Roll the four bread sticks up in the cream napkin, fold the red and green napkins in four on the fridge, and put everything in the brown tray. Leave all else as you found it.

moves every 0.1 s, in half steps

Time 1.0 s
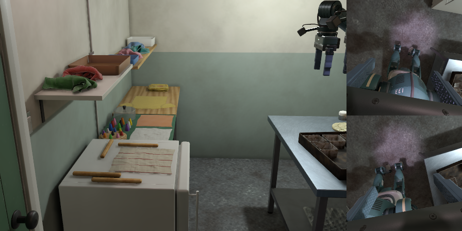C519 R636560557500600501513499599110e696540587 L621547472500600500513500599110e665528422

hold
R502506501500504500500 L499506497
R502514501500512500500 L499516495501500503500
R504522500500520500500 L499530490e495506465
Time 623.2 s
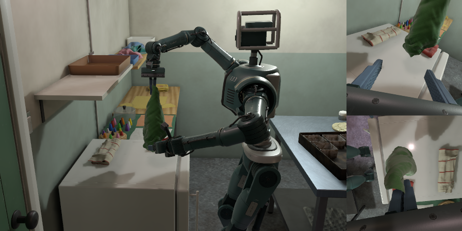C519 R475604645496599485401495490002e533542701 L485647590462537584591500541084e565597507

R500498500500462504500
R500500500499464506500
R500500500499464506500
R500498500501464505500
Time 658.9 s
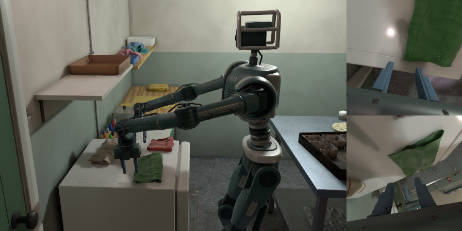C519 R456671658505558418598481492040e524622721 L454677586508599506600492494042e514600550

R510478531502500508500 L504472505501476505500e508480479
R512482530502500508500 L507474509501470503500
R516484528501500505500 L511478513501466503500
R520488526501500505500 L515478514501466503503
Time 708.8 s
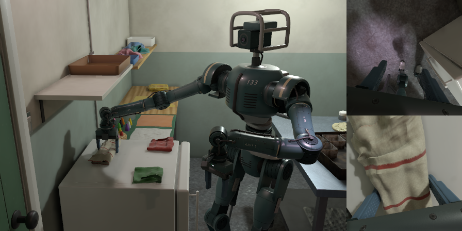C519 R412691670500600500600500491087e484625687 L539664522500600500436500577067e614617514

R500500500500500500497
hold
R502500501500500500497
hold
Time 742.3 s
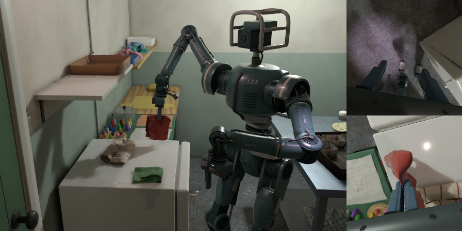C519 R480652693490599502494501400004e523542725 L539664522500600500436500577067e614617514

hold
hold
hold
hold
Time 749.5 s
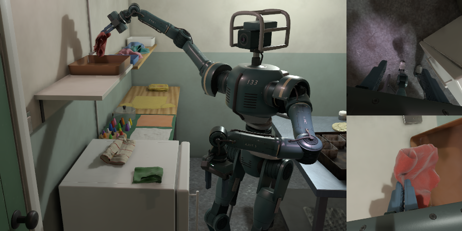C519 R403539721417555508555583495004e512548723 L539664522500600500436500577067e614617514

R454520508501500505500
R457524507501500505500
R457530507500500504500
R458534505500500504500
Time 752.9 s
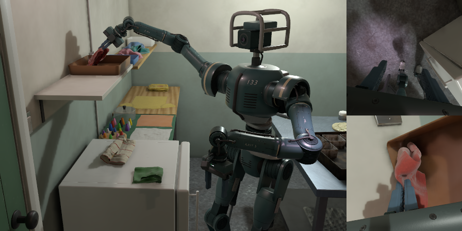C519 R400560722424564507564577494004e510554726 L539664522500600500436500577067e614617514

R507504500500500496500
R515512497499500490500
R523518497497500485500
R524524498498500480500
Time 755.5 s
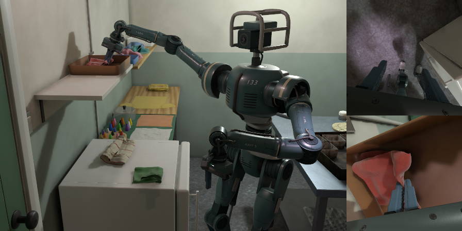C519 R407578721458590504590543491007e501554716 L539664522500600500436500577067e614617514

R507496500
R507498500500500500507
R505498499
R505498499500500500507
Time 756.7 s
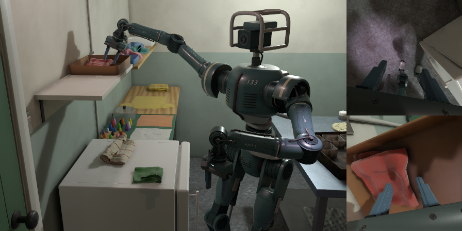C519 R411576721458591504590542491046e504553720 L539664522500600500436500577067e614617514

hold
R502500501
hold
hold
R503484499500500504500
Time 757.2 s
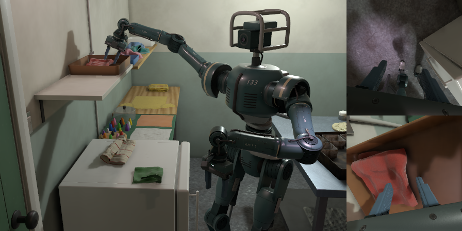C519 R412576721458591504590542492046e505553720 L539664522500600500436500577067e614617514

R505464499499500509503
R513446498500500512500
R518440497501500514500
R522446494503500515500e531494523
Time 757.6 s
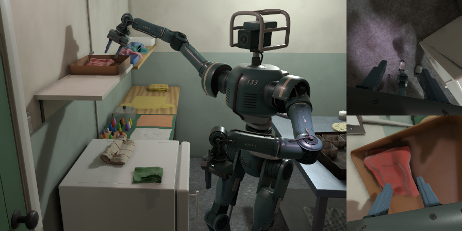C519 R414566720451587505586550492049e509550722 L539664522500600500436500577067e614617514

R526456492504500514500
R531464486502500513500
R537464480500500512500
R542468471500498512500
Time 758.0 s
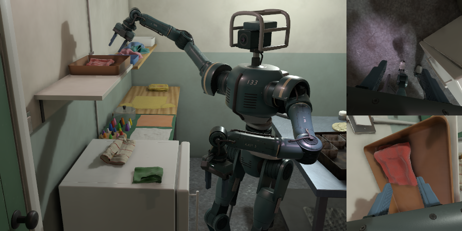C519 R421557718442581506581558492049e517550728 L539664522500600500436500577067e614618514

R546474465502498513500
R550480458501500510500
R554482455501500510500
R547488460499500509500
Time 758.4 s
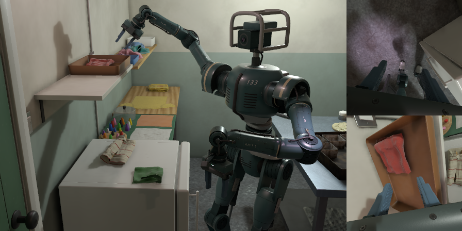C519 R432553709435576506576565493049e525550733 L539664522500600500436500577067e614618514

R533496471500500507500
R515500486
hold
hold
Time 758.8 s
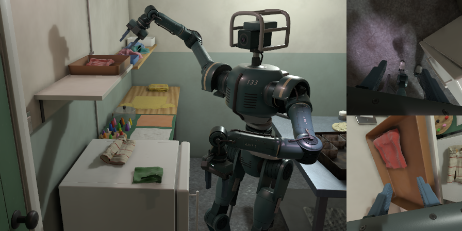C519 R436552705433574507574567493049e528550735 L539664522500600500436500577067e614618514

hold
R521502487499498497500
R547504472500498496500
R570508460504496493500
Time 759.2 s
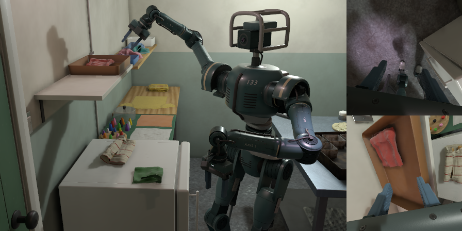C519 R441553703434575506575566494049e530550735 L539664522500600500436500577067e614618514

R582516451504496493500
R580524447502494492500
R572530449503494490500
R557534450503494490500
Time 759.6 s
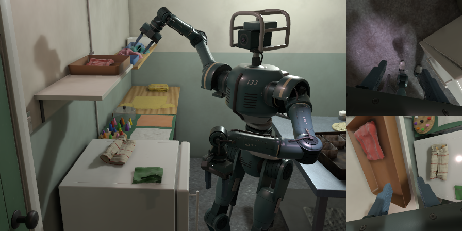C519 R458557692438578506579562499049e537549737 L539664522500600500436500577067e614618514

R544536452503494490500
R533544452505488487500
R523554453508482482500
R517566452509478480500
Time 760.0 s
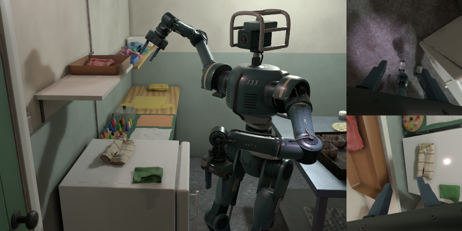C519 R465567681445584505584554508049e535548736 L539664522500600500436500577067e614618514

R514574453508476482500
R512580452508476482500
R511586453509478480500
R509590452509478480500
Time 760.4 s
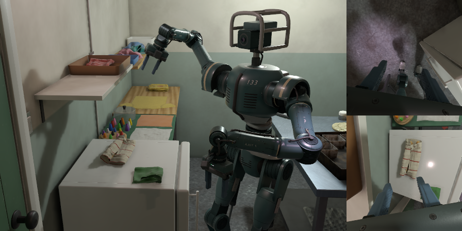C519 R468584671457590503588541526049e528549734 L539664522500600500436500577067e614618514

R508590454508478482500
R508588454507478483500
R509584457507476483500
R506582457505474487500
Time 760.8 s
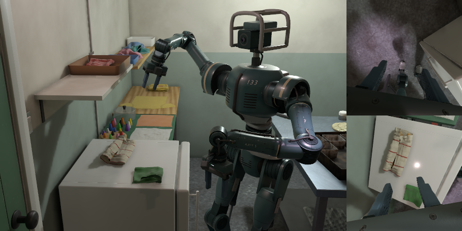C519 R470603661469595503586527543049e517550728 L539664522500600500436500577067e614618514

R505580459505474491500
R504580461504474493500
R504582461505472491500
R504582461505472491500
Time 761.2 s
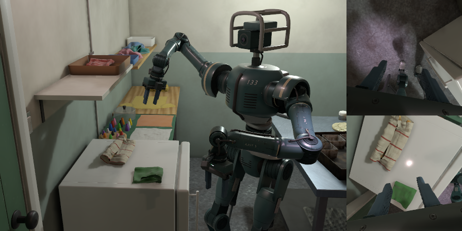C519 R471621653475597502577519561049e508551721 L539664522500600500436500577067e614618514

R504584461504472493500
R503584460502474492500
R502580462503474490500
R501578463505472491500
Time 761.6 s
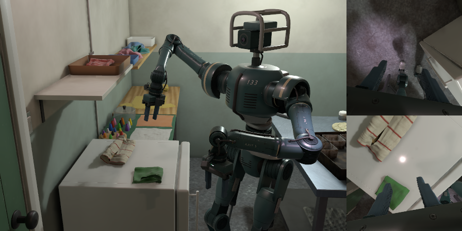C519 R471639644481598501564512576049e498553710 L539664522500600500436500577067e614618514

R501578463504472493500
R502574462504472493500
R502572462504472493500
R499568462503470495500
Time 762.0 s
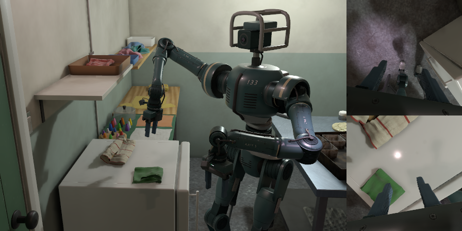C519 R472656636486599502547505588049e489557695 L539664522500600500436500577067e614618514

R497566461502468497500
R497564461502468497500
R497564461502468497500
R497562461502468497500
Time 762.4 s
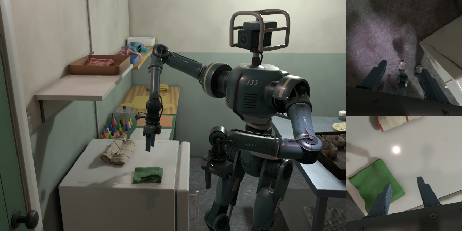C519 R471670627489599501525502597049e483564681 L539664522500600500436500577067e614618514

R497558461502468497500
R497546470502474497500
R499530478501482498500
R499514490
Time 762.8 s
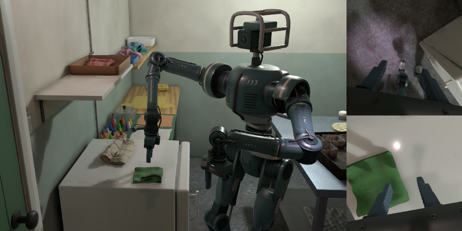C519 R471680620491600501505500600049e480571672 L539664522500600500436500577067e614618514

R499504497
R500500500500500500500
hold
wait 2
R500498500 L500504500
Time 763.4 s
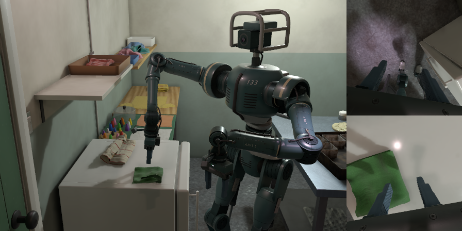C519 R471681620491600501504500600049e480571671 L539664522500600500436500577067e614618514

Re502504508 L500510500e500510500
Re502510513 L500516500e500518500
Re504512514 L500522500e500524500
Re506510513 L500526500e500526500
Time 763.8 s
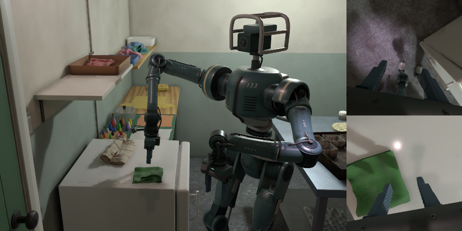C519 R471681620491600501504500600049e481573673 L539668522500600500436500577067e614621514

Re505514515 L500532500e500532500
Re507516516 L500536500e500536500
Re508518518 L500540500e500540500
Re508520518 L500540500e500542500
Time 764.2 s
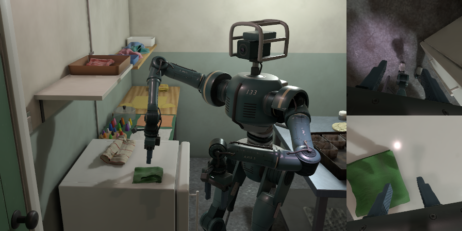C519 R471681620491600501504500600049e482577676 L539676522500600500436500577067e614629514

Re509520517 L500540500e500540500
Re509522517 L500542500e500540500
Re509522517 L500540500e500540500
Re509522517 L500536500e500540500
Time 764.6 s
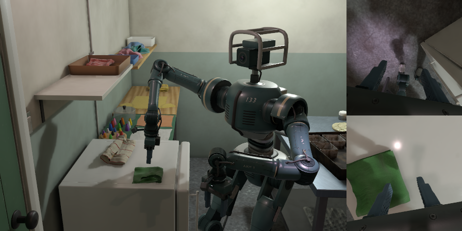C519 R471681620491600501504500600049e484581680 L539685522500600500436500577067e614637514

Re508520514 L500532500e500534500
Re507518511 L500526500e500528500
R498502499e505514507 L500522500e500522500
Re504510505 L500516500e500516500
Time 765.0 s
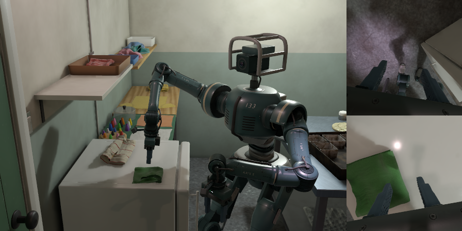C519 R471681620491600501504500600049e485585683 L539690522500600500436500577067e614644514

L500510500
hold
L500502500
hold
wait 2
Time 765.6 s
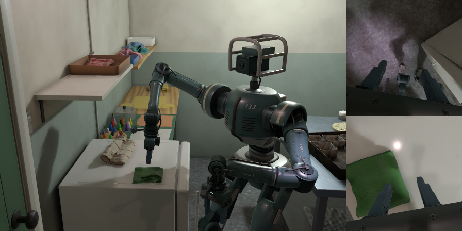C519 R471681620491600501505500600049e485586683 L539691522500600500436500577067e614645514

R499512490498494496503
R496522479494490494500
R492526474494488494500
R494524475496488495500
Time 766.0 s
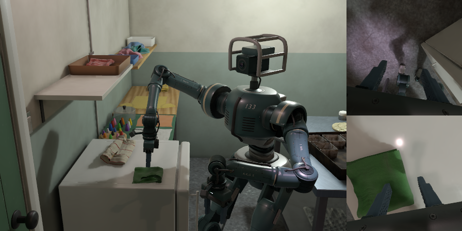C519 R470684616495600498499502600052e484589681 L539691522500600500436500577067e614645514

R497516485498492496500
hold
hold
hold
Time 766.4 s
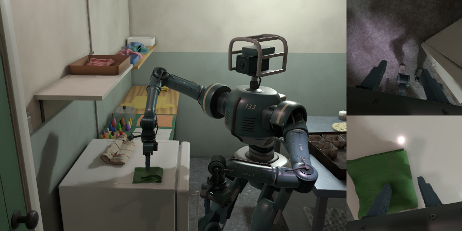C519 R470686614496600496495504600052e483591679 L539691522500600500436500577067e614645514

R500504500
R500508500
R502512501
R502514501
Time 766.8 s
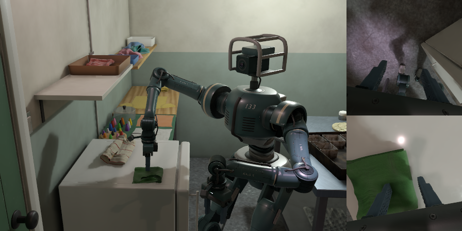C519 R470688614496600496495503600052e483591679 L539691522500600500436500577067e614645514

R502516501
R502516501
R502512501
R501508498
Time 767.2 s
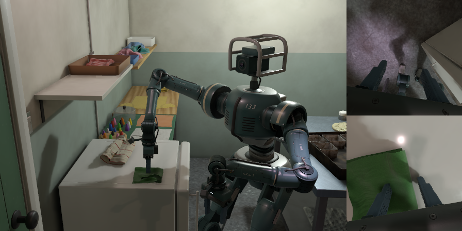C519 R470691615496600496495503600052e482592678 L539691522500600500436500577067e614645514

R501504498
hold
hold
R500504500
R500506500
R499506502
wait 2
